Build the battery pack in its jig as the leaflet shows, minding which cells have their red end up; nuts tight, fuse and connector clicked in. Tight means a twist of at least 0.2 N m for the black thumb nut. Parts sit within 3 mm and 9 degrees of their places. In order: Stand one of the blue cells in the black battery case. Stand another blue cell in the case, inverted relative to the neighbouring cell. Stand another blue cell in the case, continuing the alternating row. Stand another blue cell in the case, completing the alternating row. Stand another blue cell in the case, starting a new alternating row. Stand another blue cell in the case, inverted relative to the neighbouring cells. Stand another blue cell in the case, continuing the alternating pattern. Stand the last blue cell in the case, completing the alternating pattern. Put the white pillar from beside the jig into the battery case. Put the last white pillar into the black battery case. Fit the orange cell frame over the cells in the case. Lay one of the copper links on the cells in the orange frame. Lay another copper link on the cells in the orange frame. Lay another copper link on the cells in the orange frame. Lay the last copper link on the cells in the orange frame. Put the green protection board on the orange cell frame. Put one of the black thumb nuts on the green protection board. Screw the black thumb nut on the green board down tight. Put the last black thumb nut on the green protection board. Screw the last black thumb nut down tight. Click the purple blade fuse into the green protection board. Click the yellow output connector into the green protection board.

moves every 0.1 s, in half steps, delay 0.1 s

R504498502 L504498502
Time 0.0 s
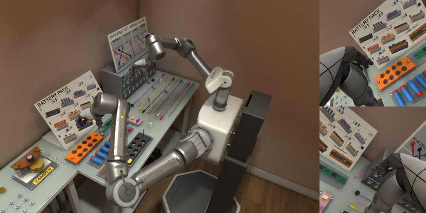C538 R481685549500600500413500549104t509490633i525612635m507613635r489613631e554655604 L433692448500600500587500451104t509510633i525388635m507387635r489387631e478695368

R504496502 L504496500
R502490501e498494499 L503488499e499492502
R503480499e498484499 L503478499e498482504
R504470500e497474501 L504470502e496474503
R504464500e497466501 L504462502e496466503
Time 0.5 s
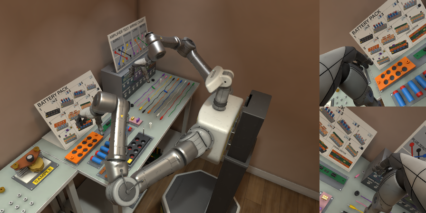C538 R481684549500600500413500549104t509490633i525612635m507613635r489613631e554653604 L433690448500600500587500451104t509510633i525388635m507387635r489387631e478693368

R502456501e498460499 L504454502e496460503
R502448501e499458497 L503448499e496456505
R504450502e499460497 L503450499e496458505
R504456500e498464499 L503456499e496462503
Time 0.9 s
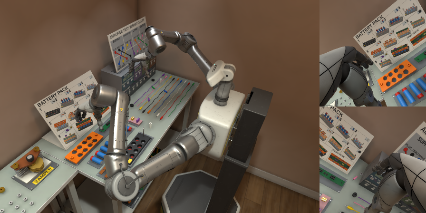C538 R481675549500600500413500549104t509490633i525612635m507613635r489613631e554644604 L434682448500600500587500451104t509510633i525388635m507387635r489387631e478684368

R504462502e497466501 L504462502e496466503
R502462501e497464501 L504460502e496464503
R502458501e498462499 L504458502e498460504
R504462500e498464499 L503460499e499464502
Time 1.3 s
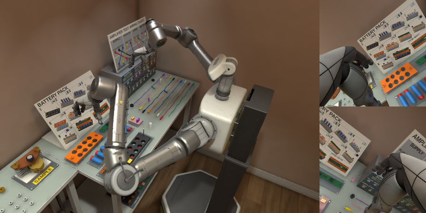C538 R481665549500600500413500549104t509490633i525612635m507613635r489613631e554636604 L433672448500600500587500451104t509510633i525388635m507387635r489387631e478676368

R504464500e497466501 L503462499e499466502
R504460502e497464501 L504458502e496464503
R504456502e497462501 L504458502e496462503
R504456502e498460499 L504456500e496460503
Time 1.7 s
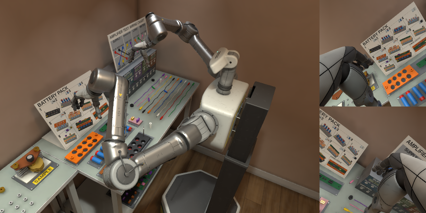C538 R481657549500600500413500549104t509490633i525612635m507613635r489613631e554628604 L433664448500600500587500451104t509510633i525388635m507387635r489387631e478667368

R503456499e498460499 L504456500e498460504
R503458499e498462499 L504456500e496462503
R504460500e497464501 L502460501e496462503
R504458502e497462501 L502456501e496460503
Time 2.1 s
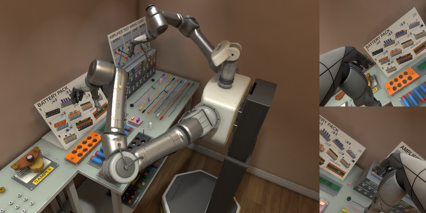C538 R481649549500600500413500549104t509490633i525612635m507613635r489613631e554619604 L434656448500600500587500451104t509510633i525388635m507387635r489387631e478658368

R504454502e498458499 L504454502e496458503
R504456502e498460499 L504456500e498460504
R504458500e498462499 L504458500e496462503
R504460500e497464501 L504460500e496464503
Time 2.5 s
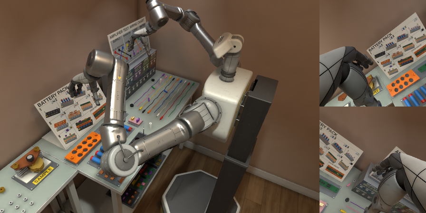C538 R481639549500600500413500549104t509490633i525612635m507613635r489613631e554610604 L433646448500600500587500451104t509510633i525388635m507387635r489387631e478649368

R504458502e497462501 L504456502e496460503
R504456502e498460499 L504454502e496458503
R504458502e498462499 L504456500e496460503
R504460500e496464498 L504460500e496464503
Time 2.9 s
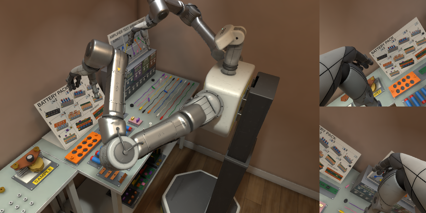C538 R481630549500600500413500549104t509490633i525612635m507613635r489613631e554601604 L433637448500600500587500451104t509510633i525388635m507387635r489387631e478641368

R503462499e496464500 L503462499e496464503
R502458501e497462501 L502458501e496462503
R504460502e497462501 L504458502e499460502
R504466502e497464501 L504464500e500464500
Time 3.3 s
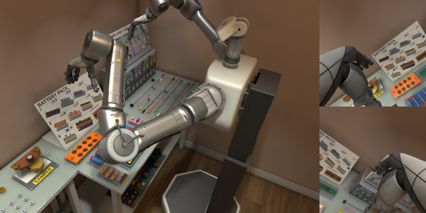C538 R481623549500600500413500549104t509490633i525612635m507613635r489613631e554593604 L433630448500600500587500451104t509510633i525388635m507387635r489387631e478632368

R504474500e497472501 L504474500e500474500
R504482500e497486501 L504484500
L504492502
hold
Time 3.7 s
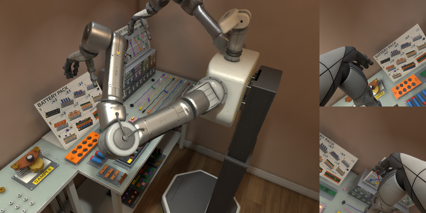C538 R481616549500600500413500549104t509490633i525612635m507613635r489613631e554587604 L433624448500600500587500451104t509510633i525388635m507387635r489387631e479626368

hold
hold
hold
B500501500
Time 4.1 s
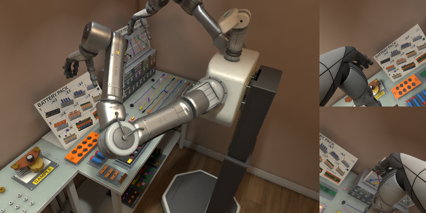C538 R481616549500600500413500549104t509490633i525612635m507613635r489613631e554587604 L433623448500600500587500451104t509510633i525388635m507387635r489387631e479626368

B498507501
B496518502
B493530502
B491540503
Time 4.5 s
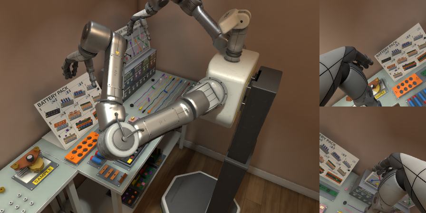C538 R480617546500600499413500549104t509490633i525612635m507613635r489613631e553587601 L433623444500600499587500451104t509510633i525388635m507387635r489387631e478626364

B489549505
B488555506
B487559505
B487559505
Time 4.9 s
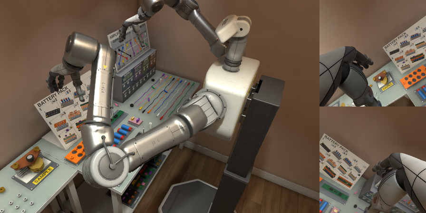C538 R472616521500600500412500548104t509490633i525612635m507613635r489613631e545586581 L426623419500600500588500452104t509510633i525388635m507387635r489387631e474626343

B487556505
B488551505
B490545504
B493535504
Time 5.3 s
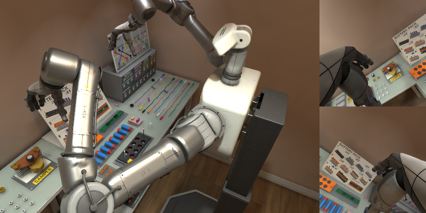C538 R464616496500600500412500547104t509490633i525612635m507613635r489613631e537587557 L420623393500600500588500453104t509510633i525388635m507387635r489387631e468626318

B495524503
B497512501
hold
hold
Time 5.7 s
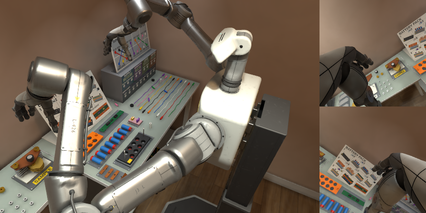C538 R461616487500600500411500546104t509490633i525612635m507613635r489613631e533587546 L417624384500600500589500454104t509510633i525388635m507387635r489387631e466626307

hold
hold
R500498491
hold
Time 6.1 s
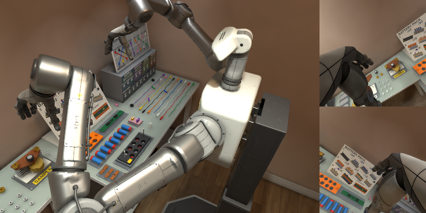C538 R462616488500600500411500546104t509490633i525612635m507613635r489613631e533587545 L418623385500600500589500454104t509510633i525388635m507387635r489387631e466626307

hold
hold
hold
hold
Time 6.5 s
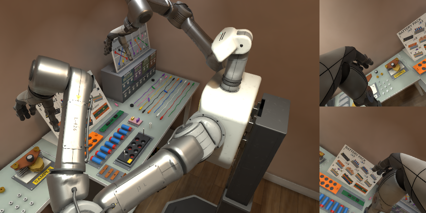C538 R461616488500600500411500546104t509490633i525612635m507613635r489613631e533587545 L418623385500600500589500454104t509510633i525388635m507387635r489387631e466626306

L511522496e521492479
L517548493e537494465
L527576491e538526463
Re498500499 L533596492e533558469
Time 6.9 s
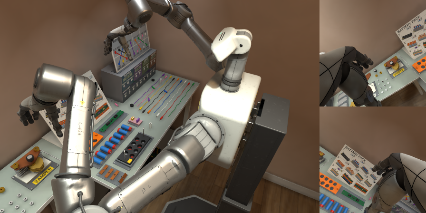C538 R461617488500600500411500546104t509490633i525612635m507613635r489613631e533587545 L419628384500600500589500454104t509510633i525388635m507387635r489387631e470625302

L536608491e533578474
L536610491
L535610492
L533604492
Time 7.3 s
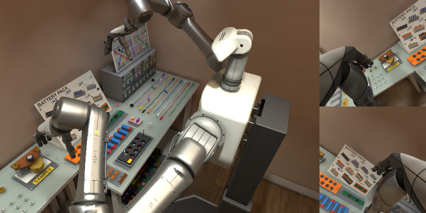C538 R461616488500600500411500546104t509490633i525612635m507613635r489613631e533587545 L427653382500600500589500454104t509510633i525388635m507387635r489387631e478640296

L526576493
L517548497
L510532498e516502490
L506530496499498502500e532400462
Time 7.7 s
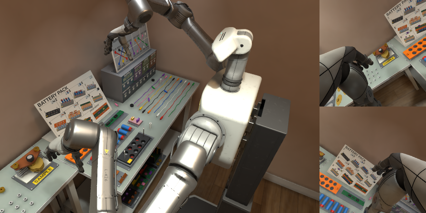C538 R461616488500600500411500546104t509490633i525612635m507613635r489613631e533587545 L431668380500600500589500454104t509510633i525388635m507387635r489387631e485652293

Re498502499 L511532496e540318455
L516532499500502500500e530322479
L515530501e513396500
L509528500e505454504
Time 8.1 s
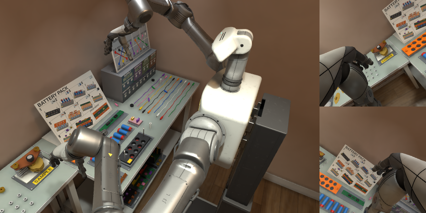C538 R461616487500600500411500546104t509490633i525612635m507613635r489613631e533586545 L432675380500600500589500454104t509510633i525388635m507387635r489387631e492625286

L503518499e497488505
hold
hold
hold
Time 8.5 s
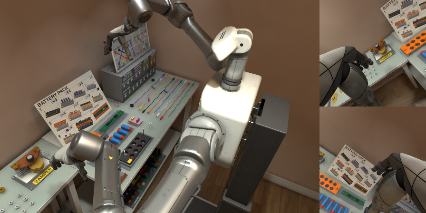C538 R461616488500600500411500546104t509490633i525612635m507613635r489613631e533586545 L432679380500600500589500454104t509510633i525388635m507387635r489387631e493620287

hold
hold
Rm500499500
Ri498500500m499487501r500493501
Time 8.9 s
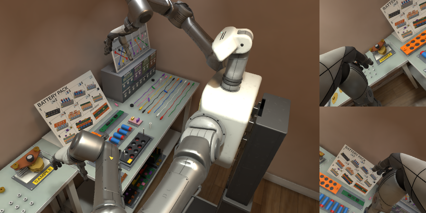C538 R461616488500600500411500546104t509490633i525612635m507613635r489613631e533586545 L433679380500600500589500454104t509510633i525388635m507387635r489387631e493620287

Ri495500500m498454486r499465497
Ri493500499m499444464r500436470 L504498500
Ri494500499m501456452r500443450
Rm501482466r503473449
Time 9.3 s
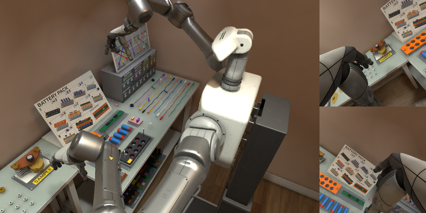C538 R461616488500600500411500546078t509490633i519612634m505557608r487556613e533586545 L433679380500600500589500454104t509510633i525388635m507387635r489387631e493620287

Rr501495471
Rm501499493
Rm501500495r500501497
Rt501503501i500495502
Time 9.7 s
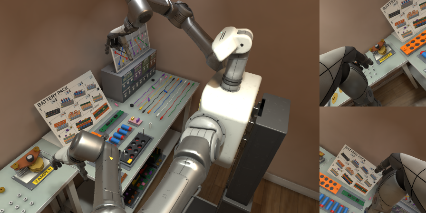C538 R461616488500600500411500546073t509490633i516612634m507547583r489543572e533586545 L433679380500600500589500454104t509510633i525388635m507387635r489387631e493620287

R504500502t501506501i500490502
R504504502t502509501i500487501
Rt502510500i500489500
Rt502509499i500491499
